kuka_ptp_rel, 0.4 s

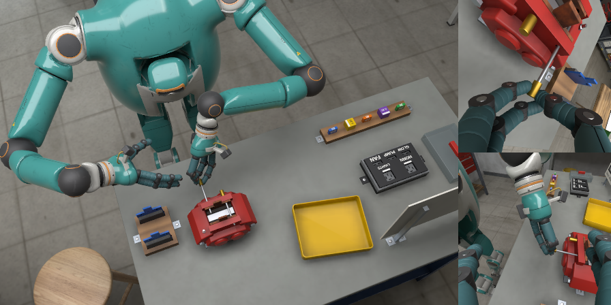R joints 50 52 -20 105 118 -83 36, 398 -97 1081, -19 83 -53, 96 27 8, 126, tips 0 -75 146, 12 74 147, -12 74 147. L joints 67 39 -58 124 -132 81 36, 421 -16 952, 44 -38 -82, 43 -71 56, 0, tips 0 8 144, 12 -11 147, -12 5 141. Torso joints 487. Base. Camera 964 -56 2128, -45 11 -89, 33 94 -5

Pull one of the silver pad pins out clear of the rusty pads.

R: PTP_REL {A1 0.04, A2 -0.03, A3 -0.04, A4 -0.11, A5 0.00, A6 -0.03, A7 -0.05}
L: PTP_REL {A1 -0.47, A2 -0.52, A3 -0.52, A4 3.39, A5 -1.29, A6 2.32, A7 2.79}
L: SET_index({index_x 0.0, index_y 0.9, index_z -0.7})
